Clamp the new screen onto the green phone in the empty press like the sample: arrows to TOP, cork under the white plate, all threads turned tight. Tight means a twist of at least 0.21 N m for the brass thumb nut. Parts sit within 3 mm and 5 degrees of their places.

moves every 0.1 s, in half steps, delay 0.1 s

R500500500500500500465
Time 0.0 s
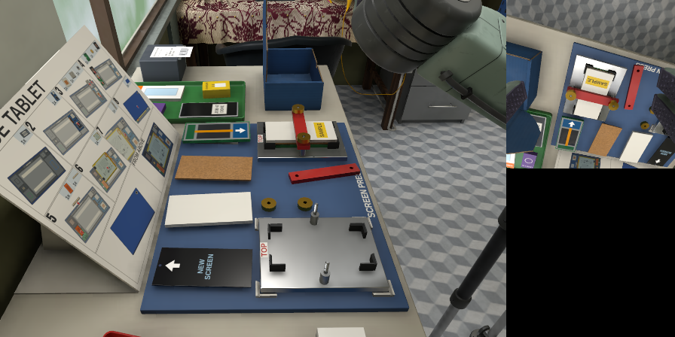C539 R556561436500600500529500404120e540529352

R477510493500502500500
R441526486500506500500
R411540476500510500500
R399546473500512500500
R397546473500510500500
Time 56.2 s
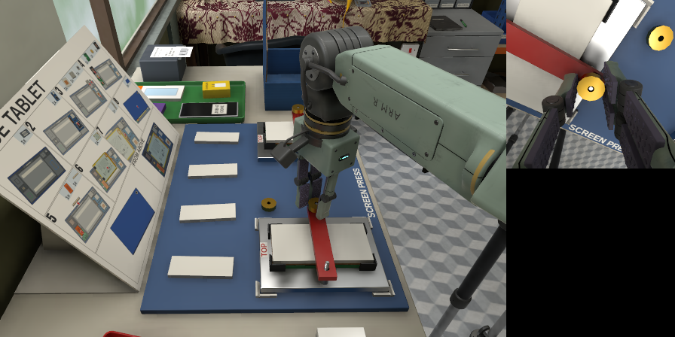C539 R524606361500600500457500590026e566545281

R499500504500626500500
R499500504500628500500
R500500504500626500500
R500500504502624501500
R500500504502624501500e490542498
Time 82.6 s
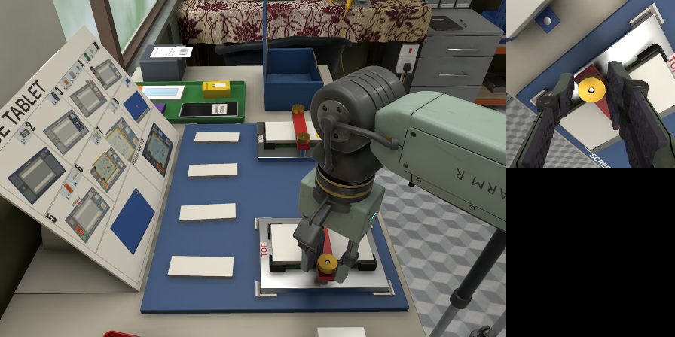C539 R524607331500600500415500553034e589543268

R500500500500492500500
R499500502500558500500
R497500501500602500500
R497500501500624500500e484548492
R497500503500628500500
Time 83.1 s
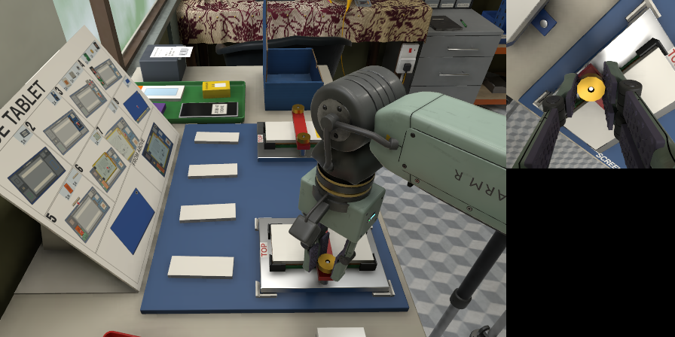C539 R524607332500600500434500575025e589544268

R497500503500626500500
R497500503500628500500
R499500504500628500500
R499500504500626500500
R500500504500628500500
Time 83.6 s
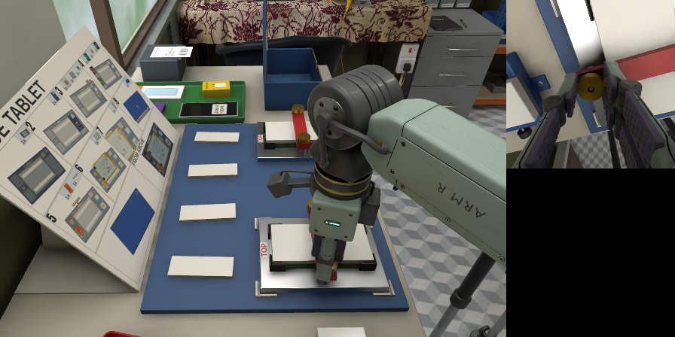C539 R524607332500600500539500592025e585555266

R500500504502628501500e499512497
R503500503502628501500
R503500503500628500500
R503500503500628500500e503496499
R506500502500628500500e507488498
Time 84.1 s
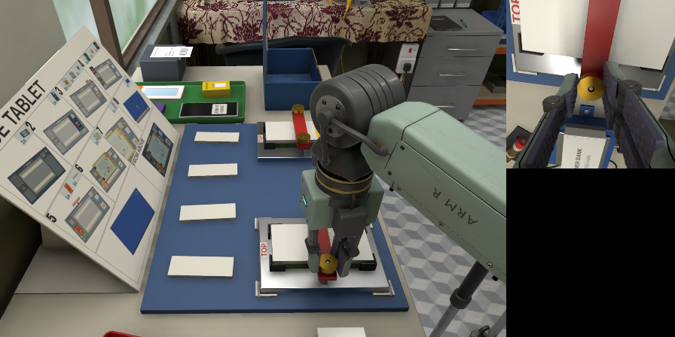C539 R525607333500600500600500505025e583560266

R506500502500628500500
R506500500500628500500e504496500
R504500500501630498500e505496498
R505500498501630498500
R505500498501630498500e505498498
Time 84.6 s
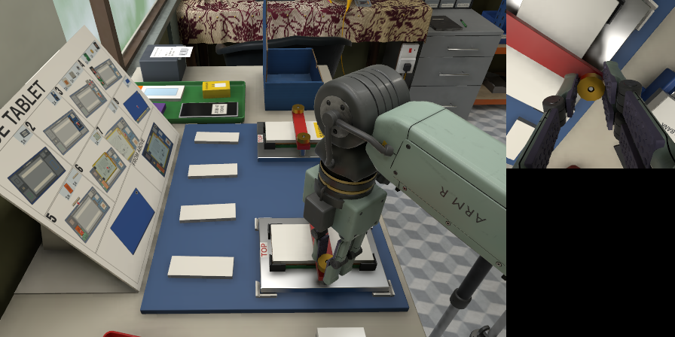C539 R525607333499600500548500412025e585559266

R503500497500628500500
R503500497500628500500e501512498
R501500496498622499500
R503500497498578499500
R503500499498530499500
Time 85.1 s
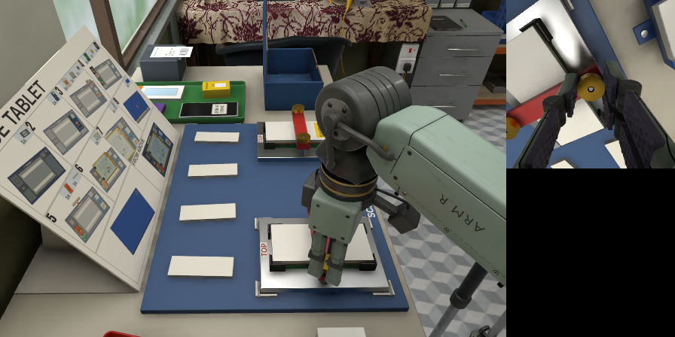C539 R525607332500600500445500416025e585562265

hold
R503500499
R503500499501498498510
R503500499501492498509
R503500499500478500500
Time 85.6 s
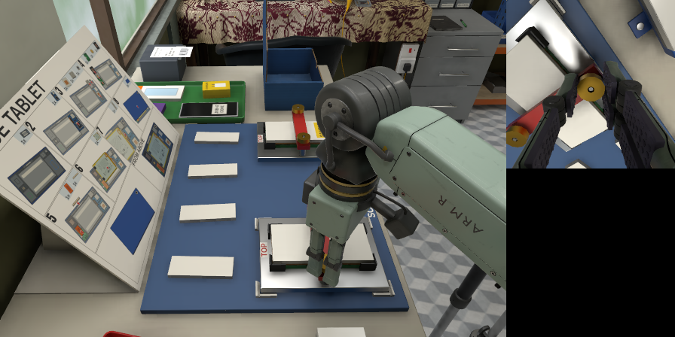C539 R526607332500600500441500419027e584563265

R501500503500440500500
R500500504500400500500
R500500504500378500500
R500500504500374500500
R499500504500374500500
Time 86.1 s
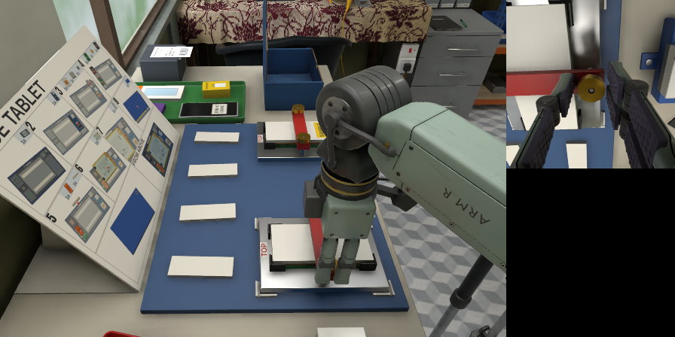C539 R526607332500600500508500400034e585558265

R497500503500374500500
R497500501500376500500
R497500501502374501500e509456510
R496498500502374501500
R496498500502374501500
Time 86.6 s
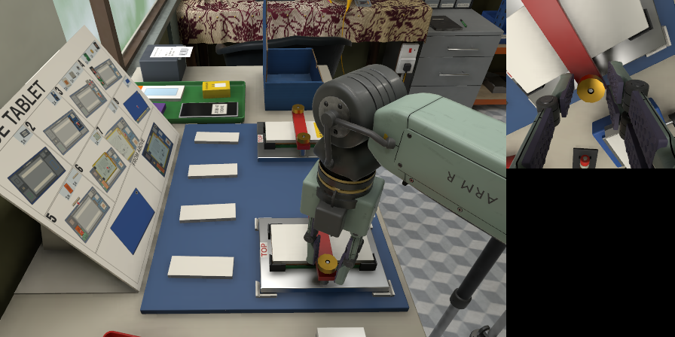C539 R525607333500600500593500462034e587548267

R496500500500374500500e502480505
R496500499500376500500e499492504
R496500499500374500500e500498500
R497500497500376500500e500500500
R499500497500374500500e501504498
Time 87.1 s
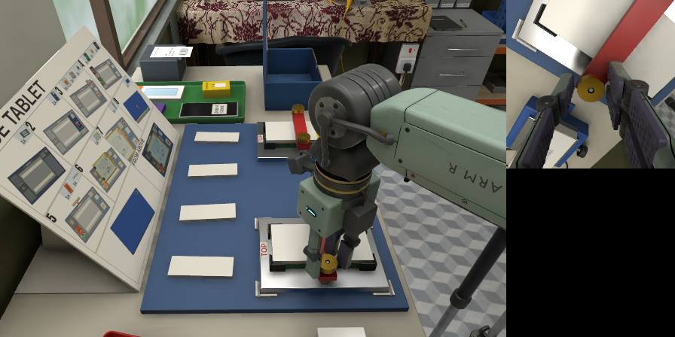C539 R524607333500600500575500566034e588542269

R500500496500374500500e501508496
R500500496500376500500e504496500
R500500496500374500500e503502497
R501500496500374500500
R501500496500374500500e503504497
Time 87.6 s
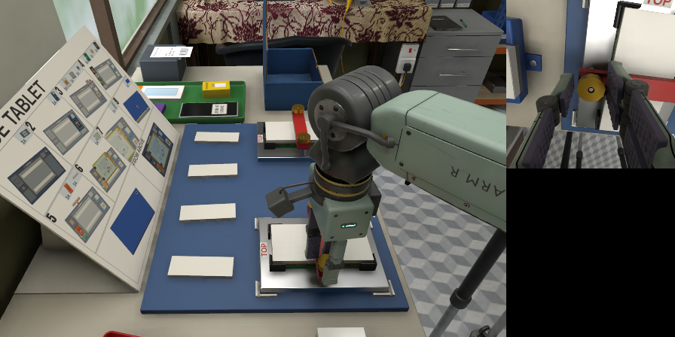C539 R524607332500600500474500597034e588543268

R503500497500376500500e504500500
R503500499500382500485e505500498
R503500499500432500500
R500500500500492500500e497510497
R498500499500556500500e491526494
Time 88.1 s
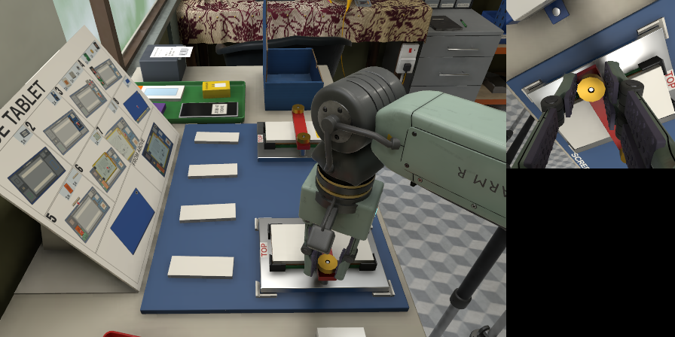C539 R525607331500600500410500544027e590542268

R497500501500600500500
R497500501500620500500
R497500503500624500500
R497500503499626502500
R497500503499624502500e484542498
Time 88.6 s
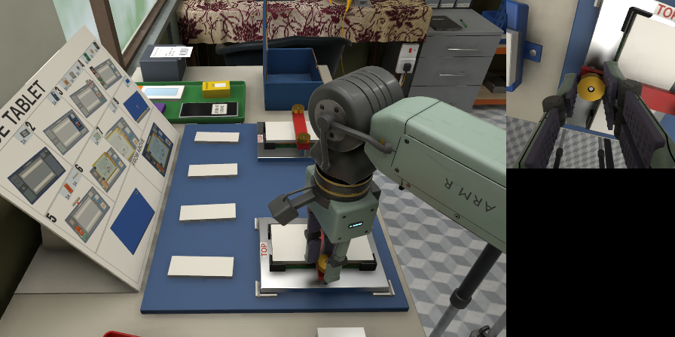C539 R524607332500600500480500598025e587550267

R499500504500624500500
R499500504500624500500
R500500504500626500500
R500500504502624501500e500500500
R502500505502628501500
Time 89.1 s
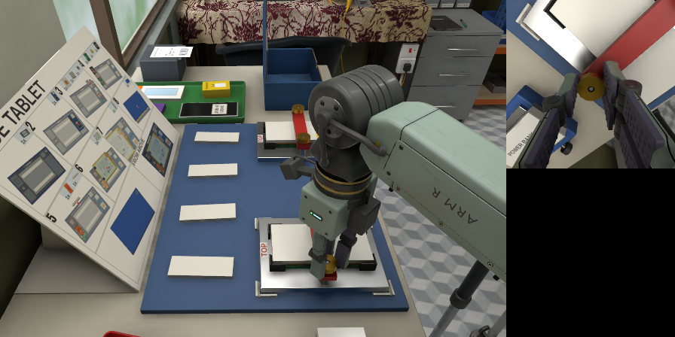C539 R524607333500600500578500563025e584559266

R503500503500626500500e500500500
R503500503500626500500e502494501
R506500502500626500500
R506500502500626500500e501512498
R506500500501626498500e505496498
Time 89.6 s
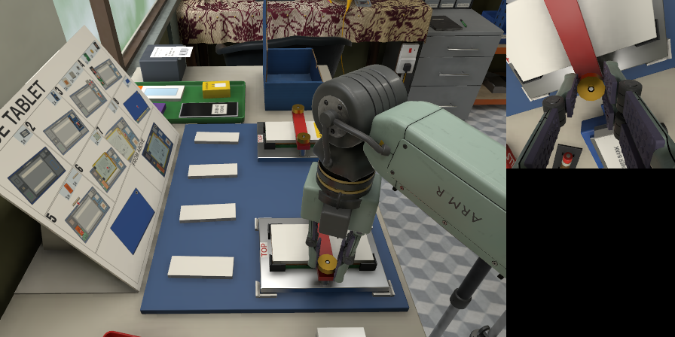C539 R525607333499600500591500459025e584559266

R504500500501628498500
R504500500501624498500e503500499
R505500498500624500500e506490500
R505500498500628500500
R503500497500626500500
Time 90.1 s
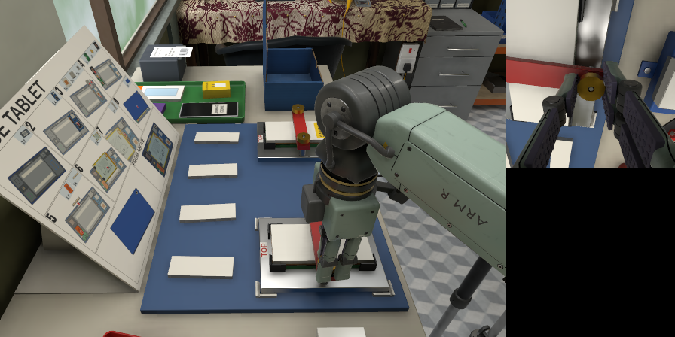C539 R525607332499600500504500400025e585559266

R503500497499618497500
R503500497499578497500
R503500497498532499500
R503500499500506500500
hold
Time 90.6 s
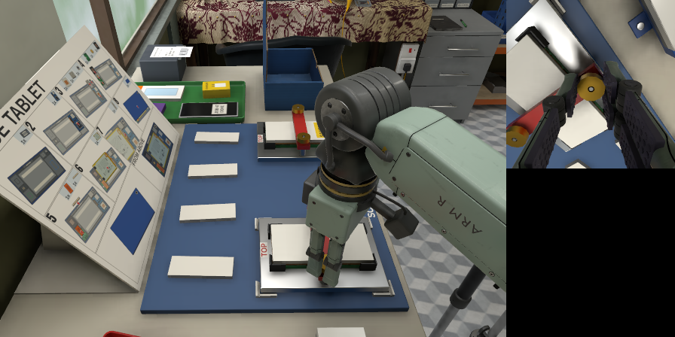C539 R525607332499600500440500420025e584564265

R503498499501496498510
R503498499499476497509
R504498500498450499500
R503500503500418500500
R500502504502394501500
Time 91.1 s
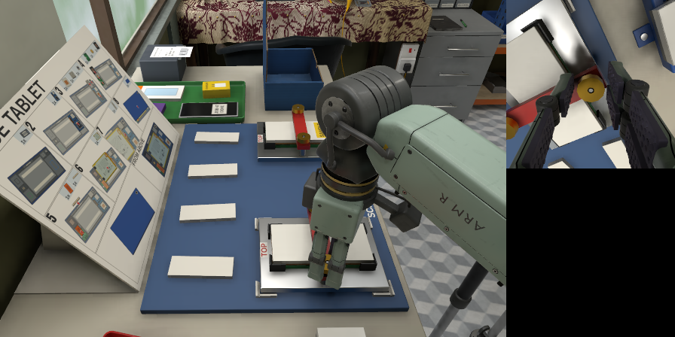C539 R526607332500600499460499408034e585562265

R499500504502382501500
R499500504500380500500
R499500504500380500500
R497500503500382500500
R497500503502378501500e510456508
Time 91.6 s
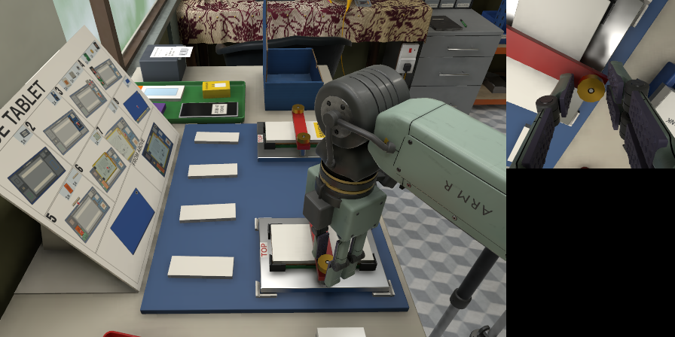C539 R526607333500600500558500418034e586554266

R497500501502378501500
R497498501500378500500
R496498499500378500500
R496500500500380500500e500484504
R496500499502378501500e502496501
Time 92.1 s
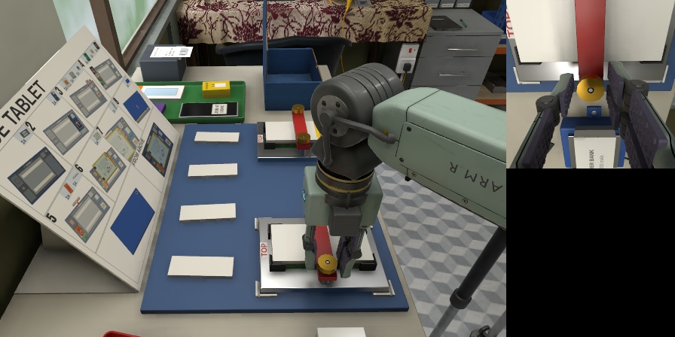C539 R525607333500600500599500511034e588543269

R496500499502378501500e500502500
R498500495500380500500e501502498
R498500495500382500500e502496501
R497500497500380500500e501504498
R500500496500378500500
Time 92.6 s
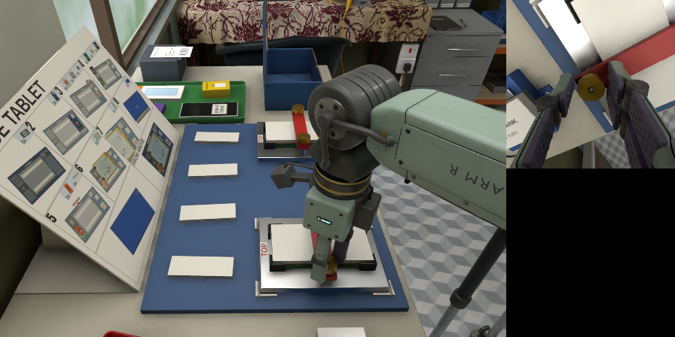C539 R524607332500600500539500592034e588542269

R501500496500378500500e501506496
R501500496500380500500e503502497
R501500498500382500500e501508496
R503500497500382500500e504500500
R503500497500380500500e504496500
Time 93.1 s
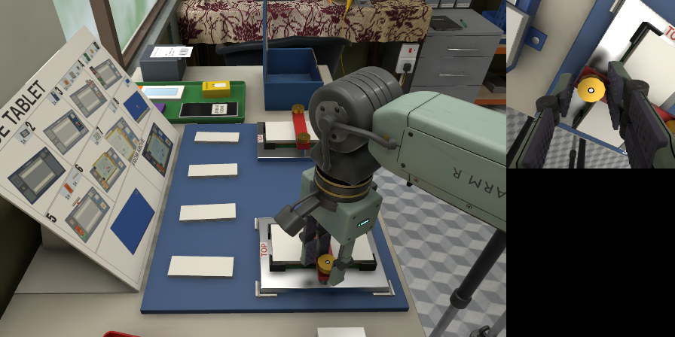C539 R524607331500600500439500579034e589543268

R505500498500378500500e503502497
R504500500500384500479
R502500501500418500500
R502500501500456500500
R500500500
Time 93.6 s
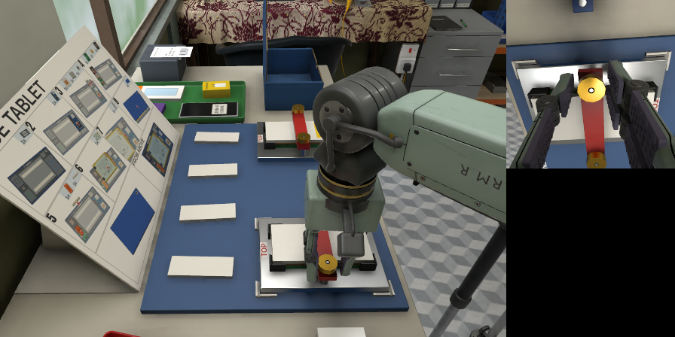C539 R525607331500600500400500502034e590541269

hold
R500500500500500500500
hold
hold
hold
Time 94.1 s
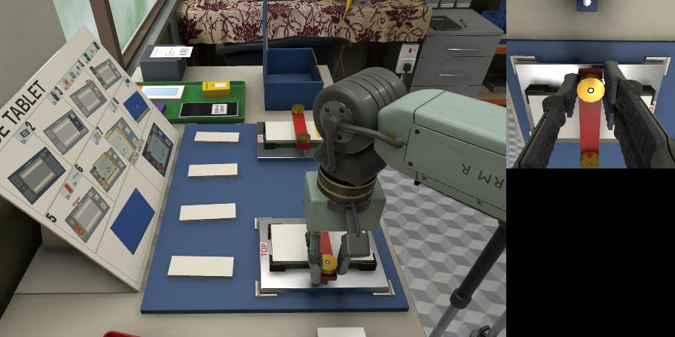C539 R525607331500600500400500498025e590540269

R500500500500548500500e494524493
R497500501500594500500
R497500501500620500500
R497500501500622500500
R499500504500622500500e483546495
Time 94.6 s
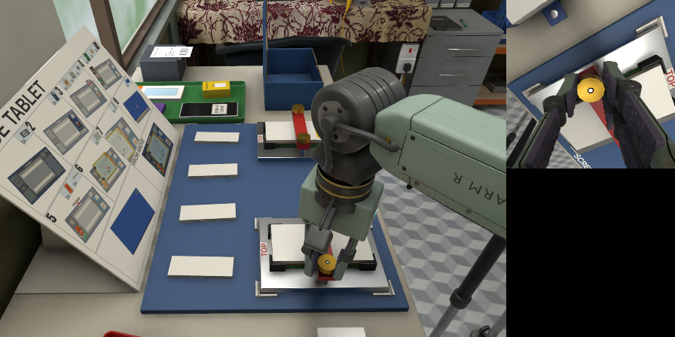C539 R524607331499600500417500556025e589546267

R499500504500624500500
R499500504500620500500
R500500504498620499500
R501500503498622499500
R501500503500624500500
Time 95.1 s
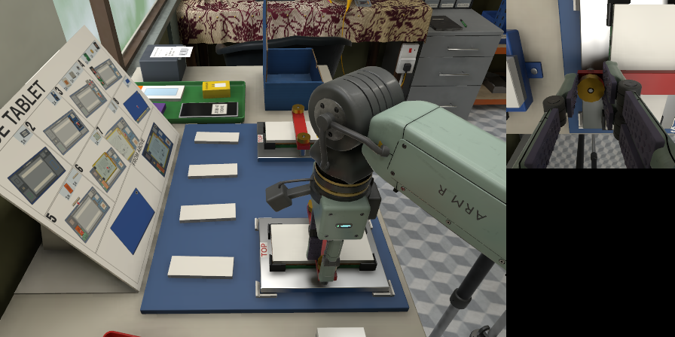C539 R524607332500600500509500600025e585555266

R503500503500622500500e496510500
R503500503500620500500e497498503
R504500501500620500500
R504498501498620499500e501502498
R504498501498620499500e503492499
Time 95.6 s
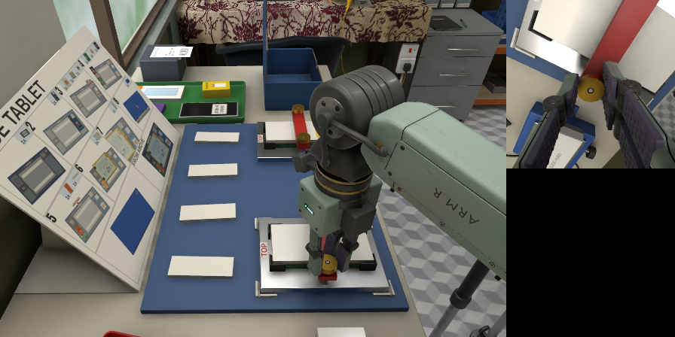C539 R524607333500600500592500539025e584559266

R504498500500620500500
R504498500500622500500e503500499
R504498500500620500500e504490500
R503498497500620500500
R503498497500620500500e505498498
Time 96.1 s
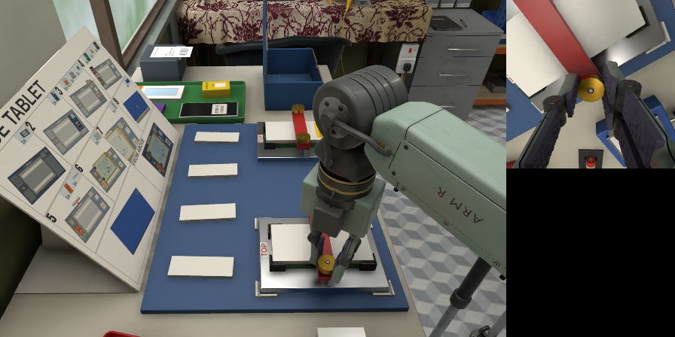C539 R525607333500600500579500439025e585559266

R503498497500622500500e507490498
R501498496500622500500
R501498496500622500500
R501498496500614500500
R501498498500574500500
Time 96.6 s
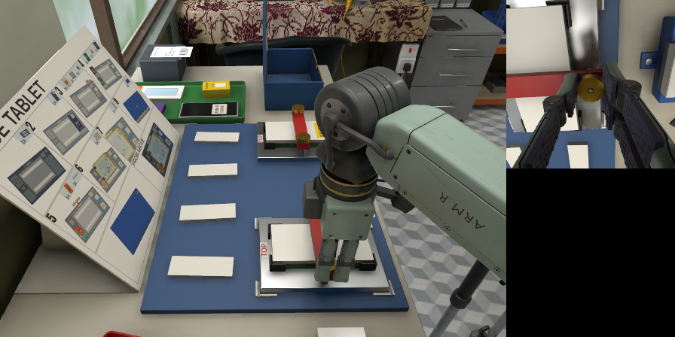C539 R526607332500600500484500401025e585561265

hold
hold
hold
R502498501500492500510e504486500
R502498501500480500509e511466500
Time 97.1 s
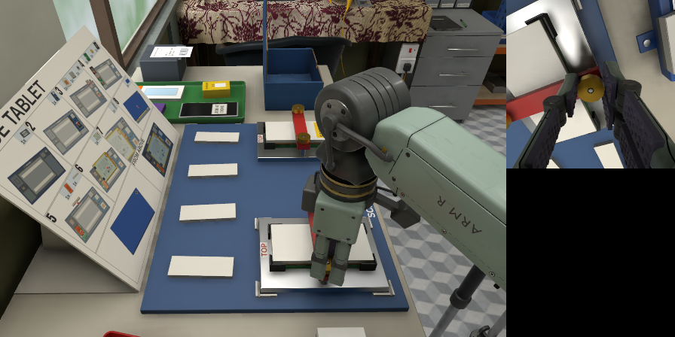C539 R526607332500600500464500407025e584563265

R499498502500452500500e514448501
R499500504500424500500
R499500502500408500500
R501500503500410500479
R499500502500436500500
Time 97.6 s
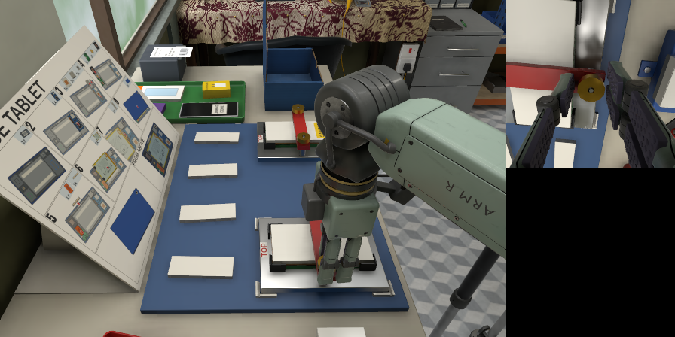C539 R526607332500600500519500402033e586554266

R499500502500464500500
R500500500502484501500
R500500500
hold
hold
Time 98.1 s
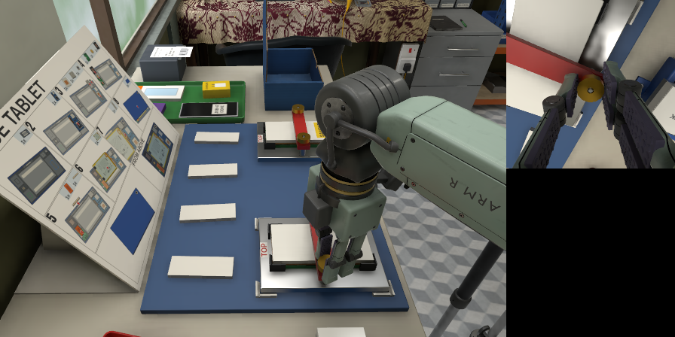C539 R526607333500600500542500409025e587551266

R500500500500534500500
R501500498500566500500
R501500498500584500500
R499500497500580500500
R501500498500552500500
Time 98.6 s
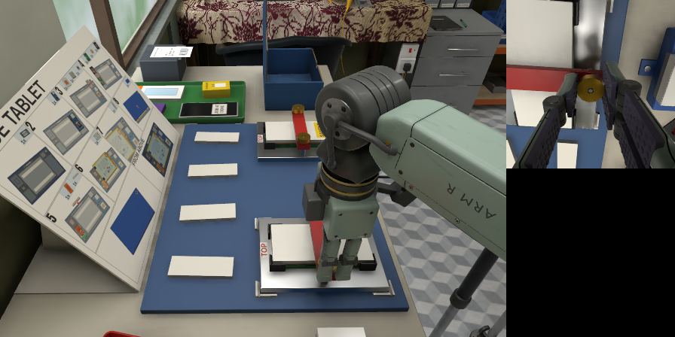C539 R526607332500600500500500400025e587554266

R500500500499522502500
hold
hold
R500498500500502500510
R500492500500502500540
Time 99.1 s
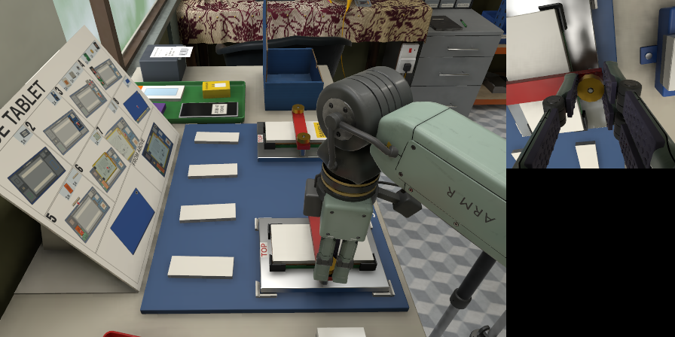C539 R526607332500600500486500401025e586557265

R500466500500502500540
R502436501500502500540
R506416500500500500540
R515412500500500500540
R534414500500500500536
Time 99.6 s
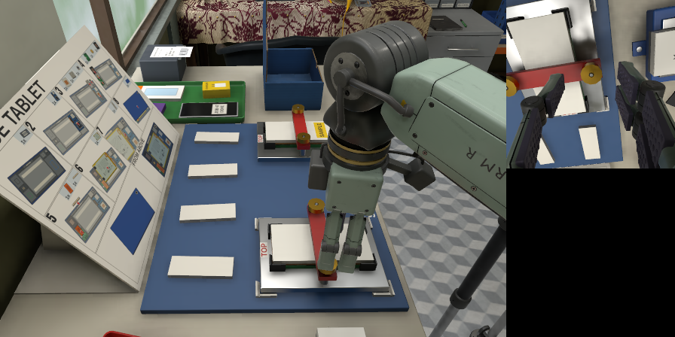C539 R527593332499600500485500401059e587552266

R551426501
R562440501e540468496
R565454499e543474495
R542476502
hold
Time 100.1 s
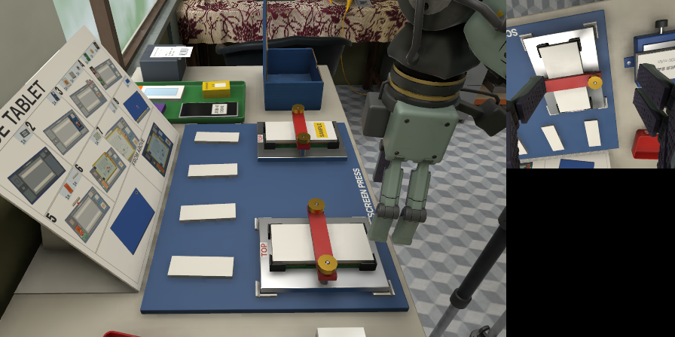C539 R540577332499600500485500401090e595543266

hold
hold
R501500498
hold
hold
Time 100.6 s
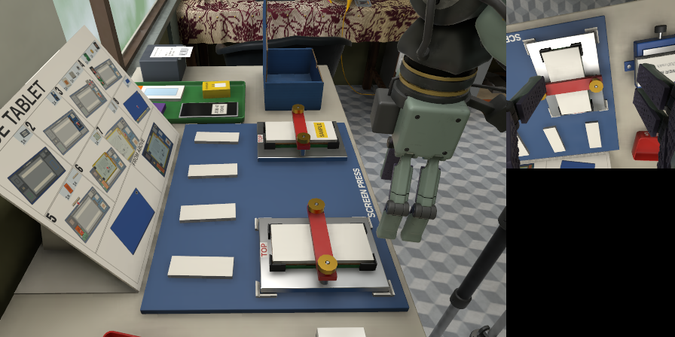C539 R541577332499600500485500401090e596543266

hold
hold
hold
hold
hold
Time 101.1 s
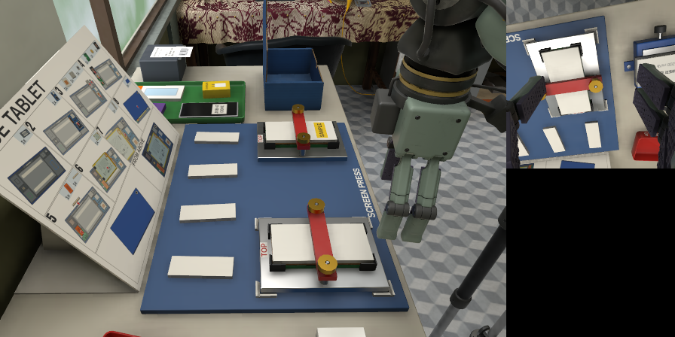C539 R541577332500600500485500401090e596543266

hold
hold
hold
hold
hold
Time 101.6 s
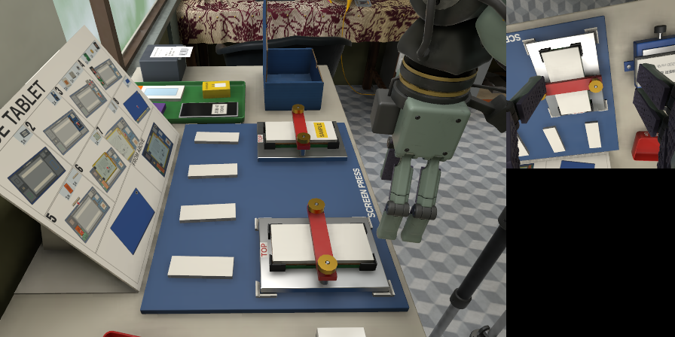C539 R541577332500600500485500401090e596543266

done
